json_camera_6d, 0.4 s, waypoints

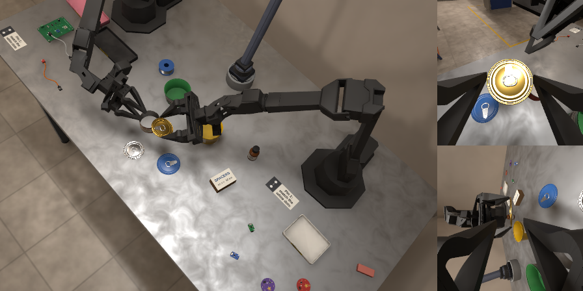R -219 -92 996, 80 58 18, -48 42 77, 37. L -152 -54 1006, -90 27 35, -11 -90 41, 64. Camera 1028, 13 -44 -89
{"right": {"position": [-0.219, -0.092, 0.996], "rotation": [-0.370, 0.702, -0.608, -0.479, 0.417, 0.773], "gripper": 0.037}, "left": {"position": [-0.152, -0.054, 1.006], "rotation": [-0.429, -0.331, -0.840, -0.111, -0.904, 0.413], "gripper": 0.064}}

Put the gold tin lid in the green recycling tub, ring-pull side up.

{"right": {"position": [-0.216, -0.086, 0.994], "rotation": [-0.369, 0.713, -0.596, -0.455, 0.421, 0.785], "gripper": 0.037}, "left": {"position": [-0.151, -0.058, 1.006], "rotation": [-0.418, -0.362, -0.833, -0.088, -0.897, 0.434], "gripper": 0.060}}
